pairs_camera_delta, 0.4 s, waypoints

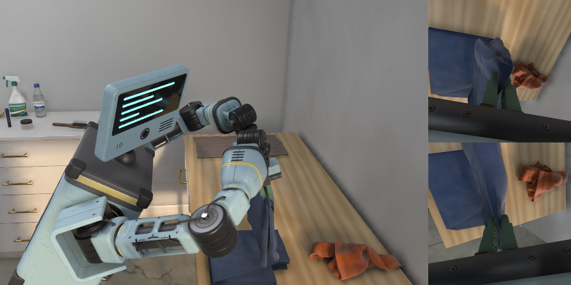R 162 166 1301, 27 81 53, 95 -31 -1, 8. L 151 98 1474, 28 87 40, 95 -30 -1, 8. Base. Camera 1772, 1 -92 -38

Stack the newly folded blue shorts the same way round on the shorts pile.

R: position x=+1 y=+1 z=-2 rotation rx=-0.6 ry=+0.3 rz=+0.1 grip=-3 | L: position x=+0 y=-1 z=+3 rotation rx=+0.3 ry=-0.1 rz=+0.1 grip=-4 | base forward=-2 left=-8 turn_left=+0.0
